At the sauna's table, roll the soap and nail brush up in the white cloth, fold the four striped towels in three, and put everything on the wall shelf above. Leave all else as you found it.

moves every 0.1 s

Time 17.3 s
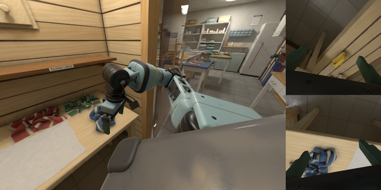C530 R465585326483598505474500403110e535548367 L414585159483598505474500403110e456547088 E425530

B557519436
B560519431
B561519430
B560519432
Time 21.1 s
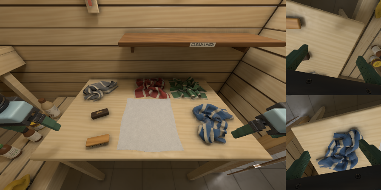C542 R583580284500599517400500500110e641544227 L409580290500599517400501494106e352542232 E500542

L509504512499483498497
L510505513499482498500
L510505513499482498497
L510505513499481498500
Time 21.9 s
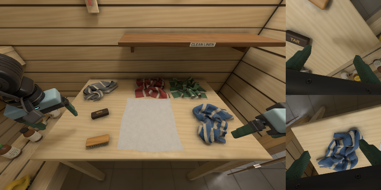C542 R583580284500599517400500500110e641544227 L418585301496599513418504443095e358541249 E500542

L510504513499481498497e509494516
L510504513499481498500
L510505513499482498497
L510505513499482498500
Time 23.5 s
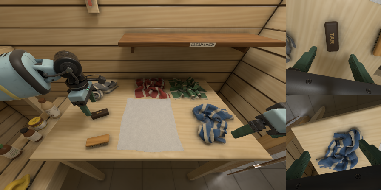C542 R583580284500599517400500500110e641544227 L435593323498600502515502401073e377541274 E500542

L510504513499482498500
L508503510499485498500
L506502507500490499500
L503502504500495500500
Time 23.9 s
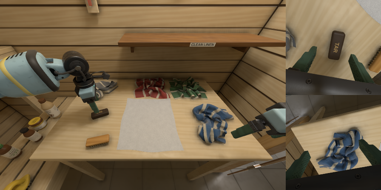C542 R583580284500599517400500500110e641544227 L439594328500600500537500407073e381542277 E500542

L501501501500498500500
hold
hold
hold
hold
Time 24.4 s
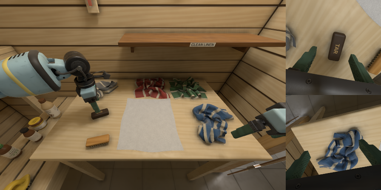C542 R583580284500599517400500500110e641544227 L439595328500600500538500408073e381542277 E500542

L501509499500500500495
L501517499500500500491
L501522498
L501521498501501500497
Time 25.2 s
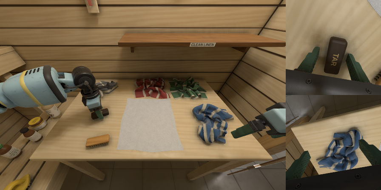C542 R583580284500599517400500500110e641544227 L440608327500600500538500407061e381548277 E500542

hold
hold
L500500500500500500496
hold
L500500500500500500496
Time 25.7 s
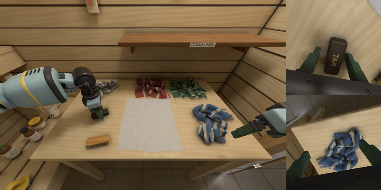C542 R583580284500599517400500500110e641544227 L440608327500600500538500407057e381548278 E500542

hold
L500500500500500500496
hold
L500500500500500500496
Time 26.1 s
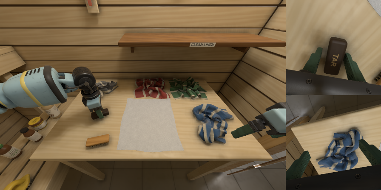C542 R583580284500599517400500500110e641544227 L440608327500600500538500407050e381548278 E500542

hold
L500500500500500500496
hold
L500500500500500500496
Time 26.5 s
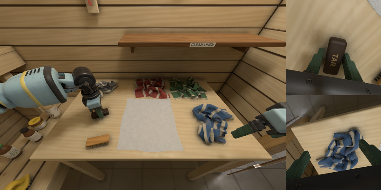C542 R583580284500599517400500500110e641544227 L440608327500600500538500407042e381548278 E500542

hold
L500500500500500500496
hold
L500500500500500500496
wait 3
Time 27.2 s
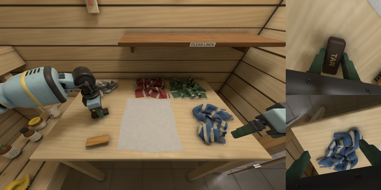C542 R583580284500599517400500500110e641544227 L440608327500600500538500407036e381548278 E500542

L503489499e501492501
L507479498e504487503
L514477497500502500500
L521483496500503500500
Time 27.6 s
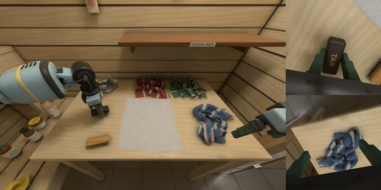C542 R583580284500598517400500500110e641544227 L443602326500600500537500407036e382544279 E500542

L528491495500505500500
L534497495500506500500
L540500494500507500500
L545501493500507500500
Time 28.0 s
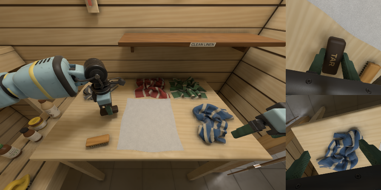C542 R583580284500599517400500500110e641544227 L457600324500600500529500404036e391544284 E500542

L548501492500507500500
L550500492500507500500e539498517
L552500493500507500500e541495515
L552500493500507500500
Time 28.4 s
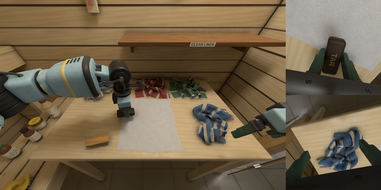C542 R583580284500599517400500500110e641544227 L479600321500600500518500402036e408543292 E500542

L551501493500507500500
L549501494500507499500
L545501495500507499500
L540502496500507500500
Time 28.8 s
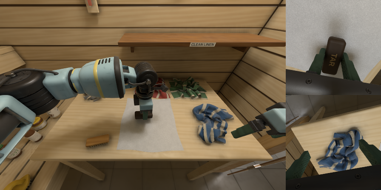C542 R583580284500599517400500500110e641544227 L500600318500600500508500400036e426543295 E500542

L534503497501507500500
L528505498501506500500
L518512499
L510518500500501500500
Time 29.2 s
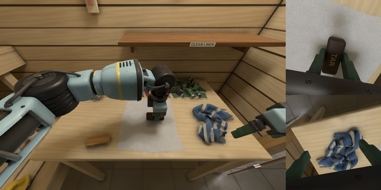C542 R583580284500599517400500500110e641544227 L512603317499600500500500400036e438545296 E500542

L504513500
hold
L500500500
hold
hold
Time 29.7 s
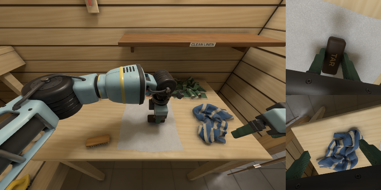C542 R583580284500599517400500500110e641544227 L513607317500600500500500400036e439547295 E500542

L500501501
L500502501
L501503500
L501503500500500499500
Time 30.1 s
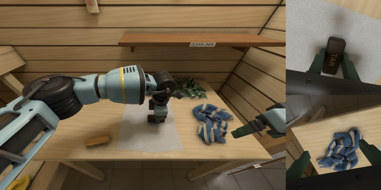C542 R583580284500599517400500500110e641544227 L513607317500600500500500400036e440548295 E500542

L500503500
L499503500
L500500500
hold
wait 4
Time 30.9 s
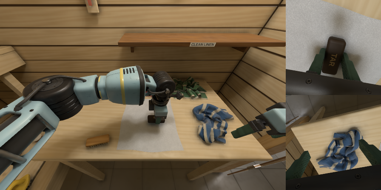C542 R583580284500599517400500500110e641544227 L513608317500600500500500400036e439548295 E500542

L500500500500500500522
L500500499
hold
hold
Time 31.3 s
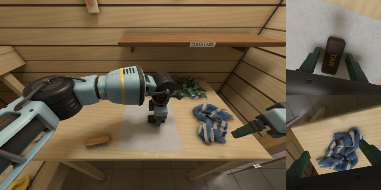C542 R583580284500599517400500500110e641544227 L513608317500600500500500400058e439548295 E500542

hold
hold
L499490500
L497480500500500500503
L495476500
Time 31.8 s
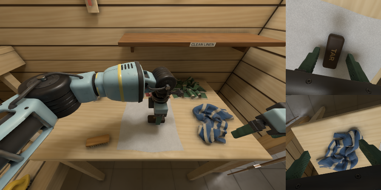C542 R583580284500599517400500500110e641544227 L513603317501600500500500400061e439546296 E500542

L491480500500499501500
L484489496499498501500
L478495492500497500500
L469499489500496500500
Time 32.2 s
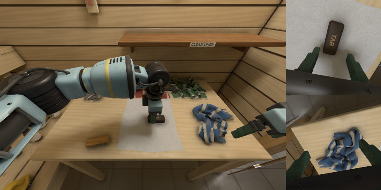C542 R583580284500599517400500500110e641544227 L505598315500600500503500400061e432543296 E500542

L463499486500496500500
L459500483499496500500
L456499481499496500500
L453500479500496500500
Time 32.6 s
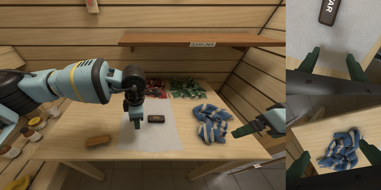C542 R583580284500599517400500500110e641544227 L487598307500600500509500400061e413543293 E500542

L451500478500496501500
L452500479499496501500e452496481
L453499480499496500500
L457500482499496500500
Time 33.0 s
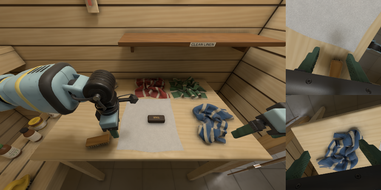C542 R583580284500599517400500500110e641544227 L466598298500600500515500401061e392542285 E500542

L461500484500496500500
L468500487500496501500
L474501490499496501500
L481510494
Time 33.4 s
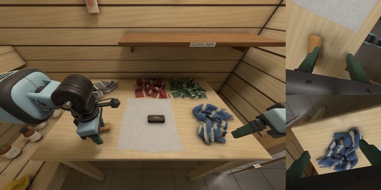C542 R583580284500599517400500500110e641544227 L453598293500600500521500402061e379543276 E500542

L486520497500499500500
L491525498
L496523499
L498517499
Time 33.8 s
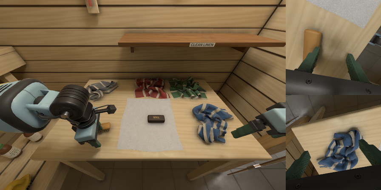C542 R583580284500598518400500500110e641544228 L450604293500600503521503402061e375547274 E500542

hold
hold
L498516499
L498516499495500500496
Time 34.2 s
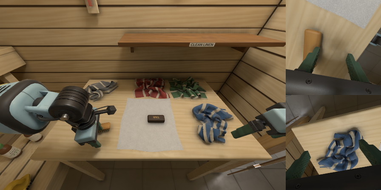C542 R583580284500598517400500500110e641544228 L450605293500600505521505402060e375547273 E500542

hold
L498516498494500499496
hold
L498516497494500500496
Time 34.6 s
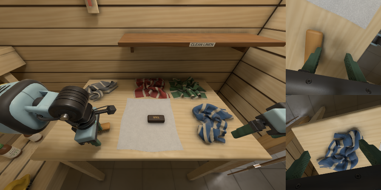C542 R583580284500598517400500500110e641544227 L450604294499600506521506402049e375547273 E500542

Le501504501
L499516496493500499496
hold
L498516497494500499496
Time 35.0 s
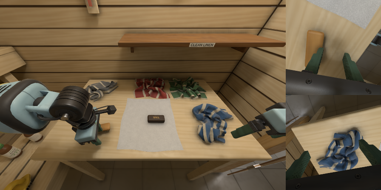C542 R583580284500598517400500500110e641544227 L450605294500600505521505402040e375547273 E500542

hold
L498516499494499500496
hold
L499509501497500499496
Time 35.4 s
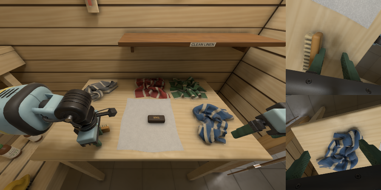C542 R583580284500599517400500500110e641544226 L450609292499600501522501402032e376548272 E500542

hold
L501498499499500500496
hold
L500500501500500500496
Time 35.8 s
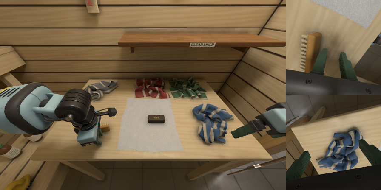C542 R583580284500599517400500500110e641544227 L450609292500600500522500402024e375548273 E500542

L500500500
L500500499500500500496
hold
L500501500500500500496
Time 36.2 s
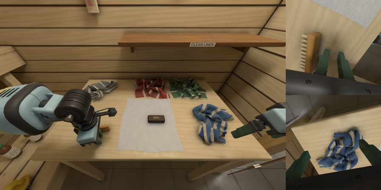C542 R583580284500599517400500500110e641544227 L450608292500600500522500402016e375548273 E500542

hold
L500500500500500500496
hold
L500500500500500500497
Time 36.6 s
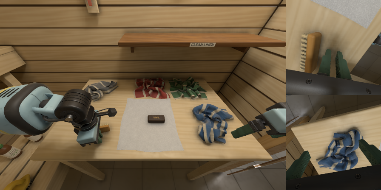C542 R583580284500599517400500500110e641544227 L450609292500600500522500402008e375548273 E500542

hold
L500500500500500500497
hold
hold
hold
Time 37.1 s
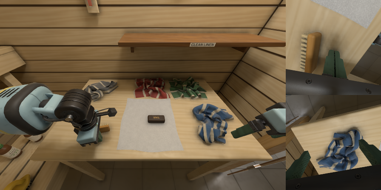C542 R583580284500599517400500500110e641544227 L450609292500600500522500402000e375548273 E500542

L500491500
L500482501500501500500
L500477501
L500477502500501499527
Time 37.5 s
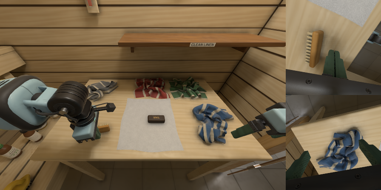C542 R583580284500599517400500500110e641544227 L450602293500600500521500402000e375546273 E500542

L499484506
L498492512499500500540
L497497518499500501539
L496498523500500500537e504495503
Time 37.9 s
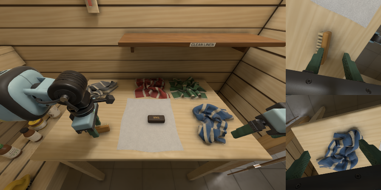C542 R583580284500599517400500500110e641544227 L449597299500600499520499402051e376544273 E500542

L495499522e503497502
L496500517
L498500509
hold
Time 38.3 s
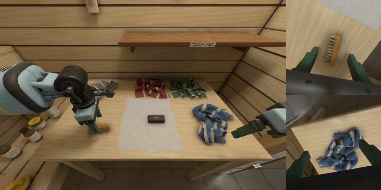C542 R583580284500599517400500500110e641544227 L447597305500600499521499402066e377543274 E500542

hold
L500500500
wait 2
L500501500
L500504500
L500506500500500500496
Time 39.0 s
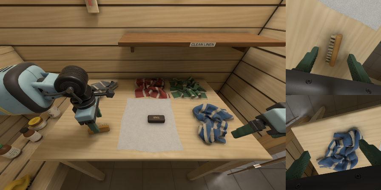C542 R583580284500599517400500500110e641544227 L447598305500600500521500402066e377543274 E500542

L499506500
L499506500
L500506500
L500506500500500500497
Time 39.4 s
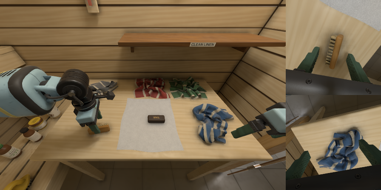C542 R583580284500599517400500500110e641544227 L447600305500600500521500402062e376545274 E500542

L500506500
L500506500
L500505500
L500505501
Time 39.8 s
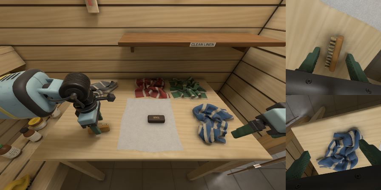C542 R583580284500599517400500500110e641544227 L447603305500600500521500402059e376546274 E500542

L499506501
L499506500500501501497
L500506500
L500506500
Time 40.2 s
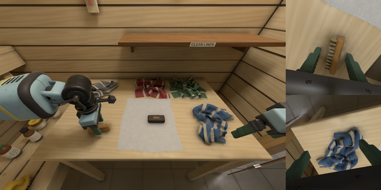C542 R583580284500599517400500500110e641544227 L447605305500600500520500402056e377547274 E500542

L500506500
L500506500
L500506500
L500505501
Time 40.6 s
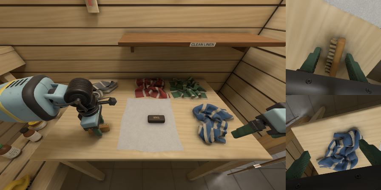C542 R583580284500599517400500500110e641544227 L447608305499600500520500402056e377548274 E500542

hold
L500501500
hold
hold
L500500500501500500497
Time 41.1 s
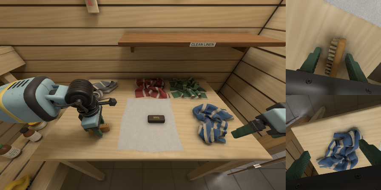C542 R583580284500599517400500500110e641544227 L447609305500600500520500402056e377549274 E500542

hold
L500500500500500500497
hold
L500500500500500500497
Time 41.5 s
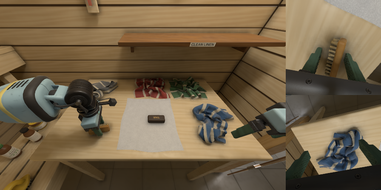C542 R583580284500599517400500500110e641544227 L447609305500600500520500402051e377549274 E500542

hold
L500500500500500500497
hold
L500500500500500500497
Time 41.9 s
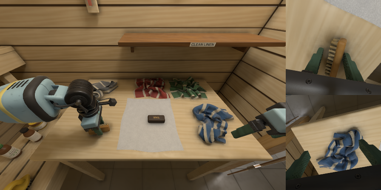C542 R583580284500599517400500500110e641544227 L447609305500600500520500402045e377549274 E500542

hold
L500500500500500500497
hold
L500500500500500500497
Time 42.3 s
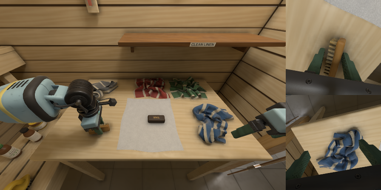C542 R583580284500599517400500500110e641544227 L447609305500600500520500402039e377549274 E500542

hold
L500500500500500500497
hold
L500500500500500500497
